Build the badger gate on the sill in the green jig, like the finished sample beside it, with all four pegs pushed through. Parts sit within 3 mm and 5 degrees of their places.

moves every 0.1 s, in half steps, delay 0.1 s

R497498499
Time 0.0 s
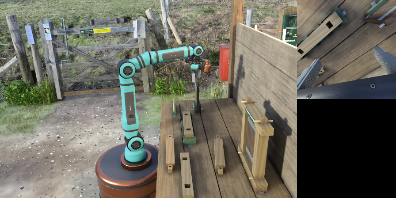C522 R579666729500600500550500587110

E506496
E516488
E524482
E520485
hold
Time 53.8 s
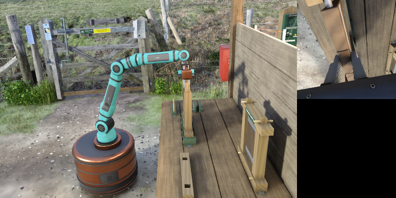C522 R554667687499597476600500493021

R498508500498500502500
hold
R498496502
hold
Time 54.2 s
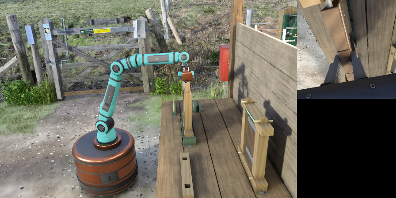C522 R554670687498597475600501493021

hold
hold
R498498500500500500514
hold
hold
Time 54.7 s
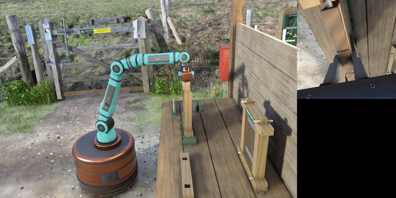C522 R554670687498597476600501493033

R498502498
R498496500500500500509
R496476504
R499450510
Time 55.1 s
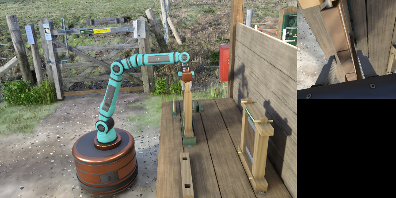C522 R554670687498597476600501493043

R499422510
R498404498502500500500
R495416458506500502500
R492440412508502501506
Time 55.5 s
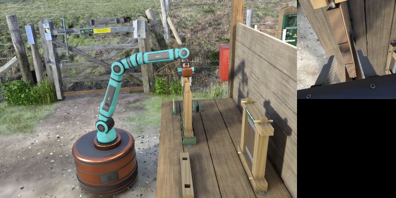C522 R554660688498597476600501493044

R487472375512502503500
R486494357512502503507
R483510351512502505500
R481520351510502505507
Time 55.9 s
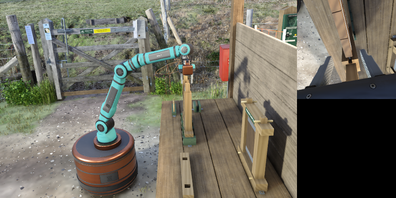C522 R553654673496598481600502492057

R480530353508502505500
R480540355506502505508
R480550359504502506500
R480558361502504506507
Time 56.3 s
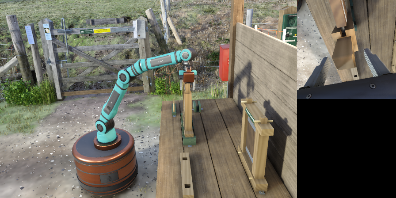C522 R551658650493599487599506491072

R480566365
R482572367498504504507
R479578371494502503500
R479586373492502503503
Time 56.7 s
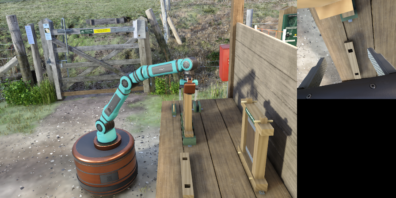C522 R548668628491599488599508490086

R477588378490500501500
R475592380488498499500
R475594382486498500500
R473596384484498498500
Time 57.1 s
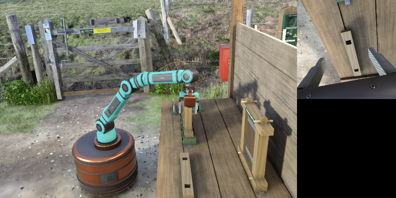C522 R545682608490598484599509489089

R474598386484498498500
R474598386481496496500
R474600390481496496500
R475602390481496496500
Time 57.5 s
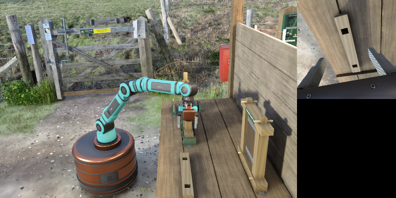C522 R541697590491597477599507490089

R475604392481496496500
R476604392481496494500
R475606396481498494500
R478608404481498494500
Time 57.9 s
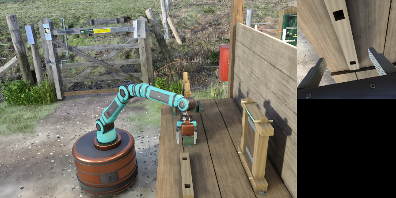C522 R537714572493594467600504491089

R481606417484498495500
R485596435488498497500
R491578459
R494560476
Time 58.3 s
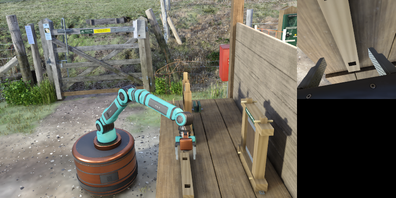C522 R534731558496591460600500492089

R497534492
hold
hold
R500498502
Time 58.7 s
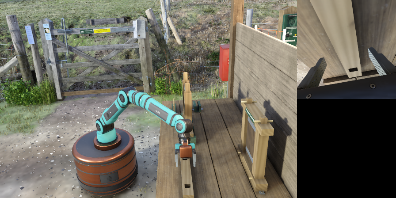C522 R533739555497591458600500492089

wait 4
R500496504
hold
hold
R500512500
R500530498
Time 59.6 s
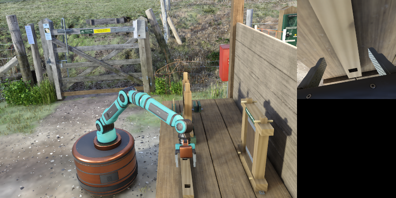C522 R533739555497591458600500492089

R500550494
R499558492
R499554492
R498546494
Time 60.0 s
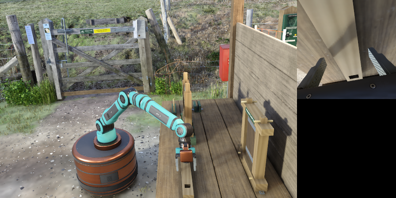C522 R533747554497591458600500492089

R500532496
R498520500
R500510500
hold
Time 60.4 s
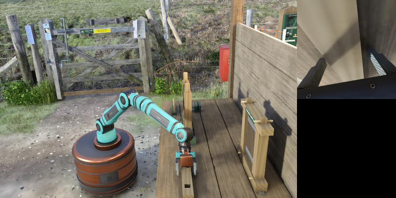C522 R533752553497591458600500492089

hold
R500498502498500500460
R498496502498500500460
R498496504500500500460
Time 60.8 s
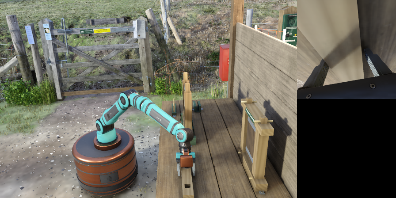C522 R533753553497591458600500492063

R498496502500500500460
R498496502500500500490
R498496502500500500490
R498484502500500500490
R498460502
R505428510
R514394525500502496500
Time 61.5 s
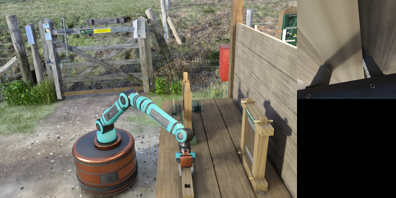C522 R533752553497591458600500492056

R525374546497506492500
R537370565497508490500
R547372580497510488500
R553378589499510488500
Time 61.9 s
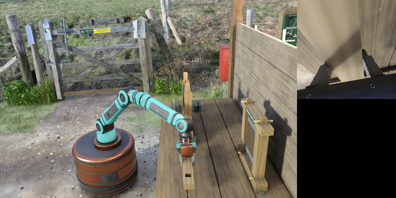C522 R537736558498591458599497490056

R559382596498510486500
R559386599500510486500
R559388603500510486500
R559388602498508486500
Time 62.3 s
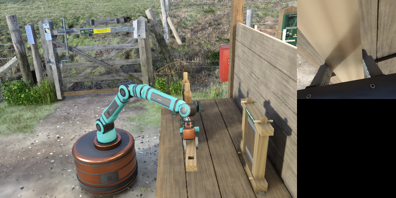C522 R545718572502590457598490484056

R559388604498508486500
R556388604498508488500
R554390608500506490500
R551392608
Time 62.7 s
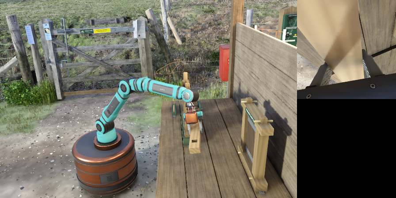C522 R555702588506590456596483480056

R547390610499500494500
R543390611499496496500
R538390614500494498500
R534390615500492500500
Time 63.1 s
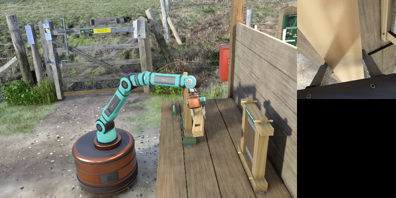C522 R562686604509589456596480479056

R529392617500490502500
R526394617500488502500
R521394620500488502500
R517394623498488502500
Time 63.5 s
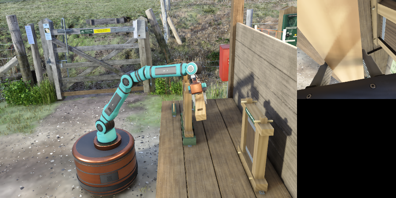C522 R568670622511590457597481483056

R513398623498488502500
R507400624498488502500
R499404627498490504500
R487406630498492504500
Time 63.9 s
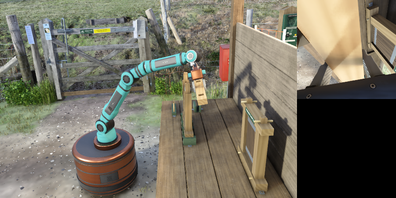C522 R570654641512590457598482490056

R476414633499494508500
R462424633499496510500
R447434634501498514500
R434448634501500518500
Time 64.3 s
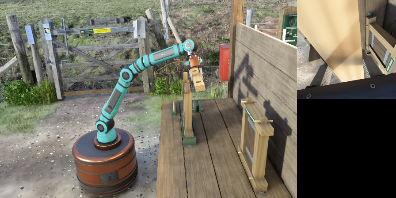C522 R568641661511590457599485494056

R431466626501500520500
R433490612501502520500
R447510583501502518500
R465528552
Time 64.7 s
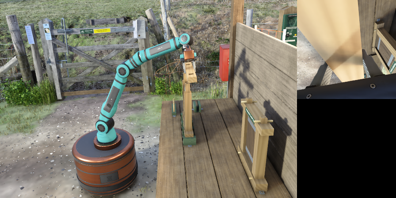C522 R558635681502590457600495494056

R479532523
R491528509
R494516502
R496506500
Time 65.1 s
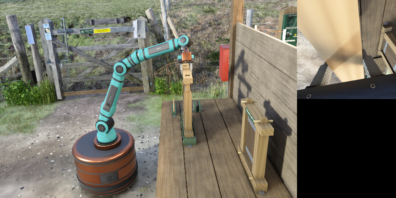C522 R554640687497590457600500493056

hold
hold
hold
hold
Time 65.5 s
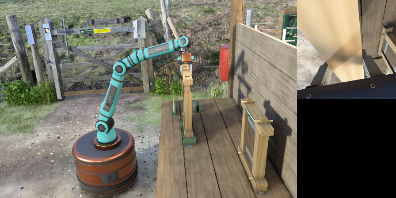C522 R554642687497590457600500493056

hold
hold
R496496498
hold
hold
R496494498
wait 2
R496504500
R496512500
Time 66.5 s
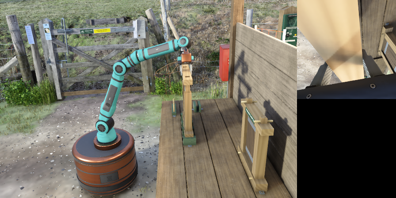C522 R554642687497590457600500493056

R496520500
R496522500
R496532500
R496546500
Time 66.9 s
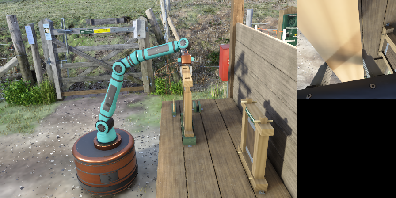C522 R554645687497590457600500493056

R496556500500500500500
R496558502
R496552500
R498542500
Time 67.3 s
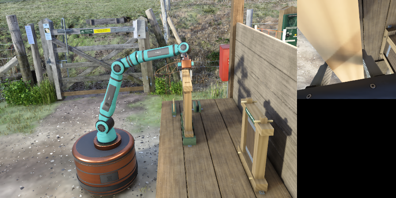C522 R554653687497590458600500493056

R498530500
R498520500
hold
hold
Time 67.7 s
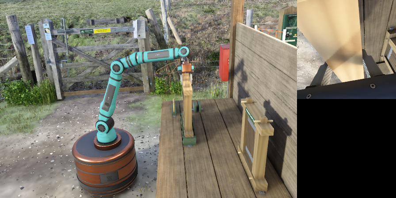C522 R554660687497591458600500493056

hold
hold
R498498500500500500514
hold
hold
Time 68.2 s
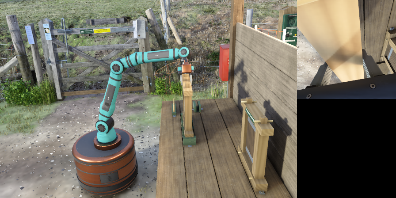C522 R554660687497590457600500493062

hold
R496488504502500500508
R497468514
R498444526500500498505
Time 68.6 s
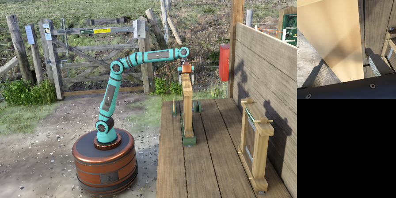C522 R554660687497590458600500493078

R501420540500500498500
R501414564503502492500
R501424596511504481500
R499446624518506473494
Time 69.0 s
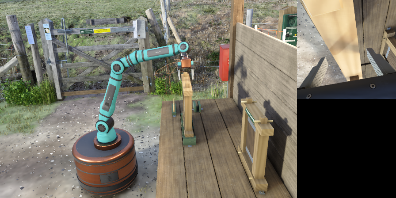C522 R554650692498591458600499493083

R498466643523506464500
R495486649527508461485
R491504652528510461500
R485520651532514462491
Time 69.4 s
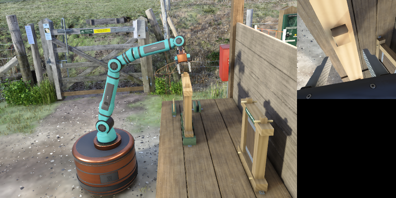C522 R555644712512594467598484488066

R480536648533516465500
R475554640537520467489
R471572628539524473500
R466592612540530478493
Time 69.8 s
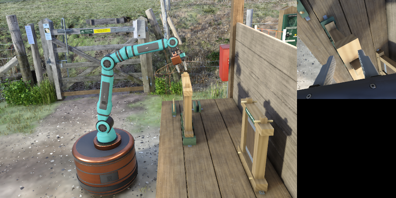C522 R553649735528594481592468477046

R464608595541536483500
R461622577541540489497
R460630560541542492500
R460636547540542494500
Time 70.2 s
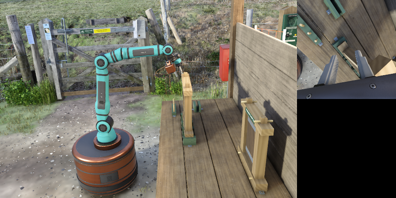C522 R548664751536593495582466454036

R460638538540542495500
R459638532539544498500
R460638527537544499500
R462640524535542501500
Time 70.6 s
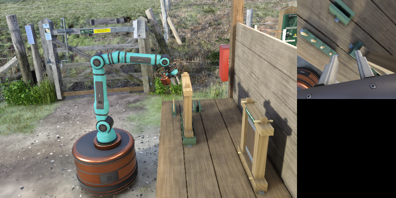C522 R542686758539592506568476430036

R465640520533542502500
R468636516532538501500
R472626513528534502500
R478608510520526502500
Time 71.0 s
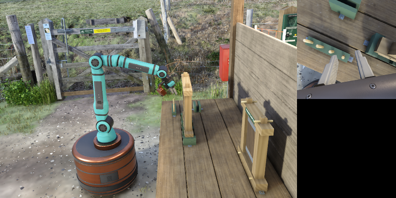C522 R537708762541590514550491414036

R486586509512518502500
R493564506508510502500
R497544503
R497528501
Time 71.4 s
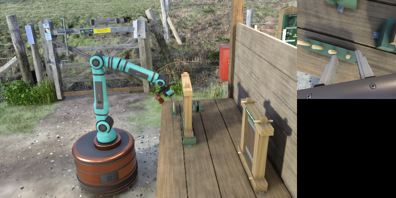C522 R535723763542589517539500408036

R498514499500500500500
hold
R500500500
hold
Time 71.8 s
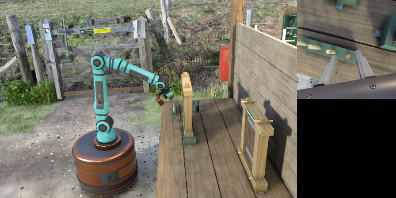C522 R535727764542589518539500408036

hold
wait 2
R498512499
R499524502
R501534503
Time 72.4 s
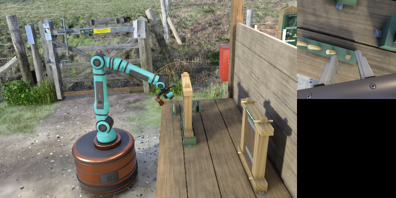C522 R535728764542589518539500408036

R501534503
R499530502
R500522500498500499464
hold
